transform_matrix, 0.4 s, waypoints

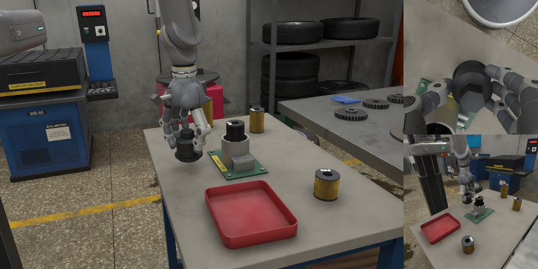R 486 82 82, 0 0 -100, -54 84 0, 59, tips 0 -40 176, 30 31 177, 0 42 178, -30 32 177. Camera 438 -731 429, 10 92 -38, 99 -12 -5
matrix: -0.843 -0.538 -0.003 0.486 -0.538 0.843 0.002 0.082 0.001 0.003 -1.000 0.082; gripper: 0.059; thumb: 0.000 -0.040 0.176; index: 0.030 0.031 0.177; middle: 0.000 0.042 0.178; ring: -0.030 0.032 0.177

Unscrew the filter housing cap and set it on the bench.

matrix: -0.842 -0.540 0.000 0.485 -0.540 0.842 0.001 0.081 -0.001 0.001 -1.000 0.049; gripper: 0.043; thumb: 0.000 -0.033 0.175; middle: 0.000 0.032 0.177; ring: -0.030 0.031 0.177
